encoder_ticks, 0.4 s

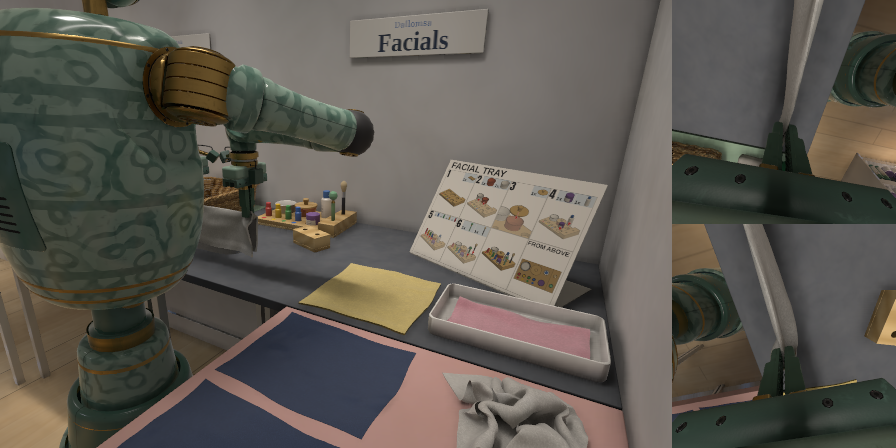R joints 78 29 -91 126 110 -112 44, 320 -78 161, -1 -1 -100, 100 0 -1, 4. L joints 72 38 -85 132 109 -117 41, 318 125 160, 2 1 -100, -100 0 -2, 6. Torso joints 375. Base. Camera -417 -748 448, 83 47 -31, 49 -87 1
2940,2374,1015,3480,3298,770,2549,4,2869,2482,1081,3545,3283,712,2518,6,375,0,0,2048

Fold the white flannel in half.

2921,2489,1026,3563,3290,765,2518,0,2885,2367,1054,3510,3296,695,2609,7,375,0,0,2048
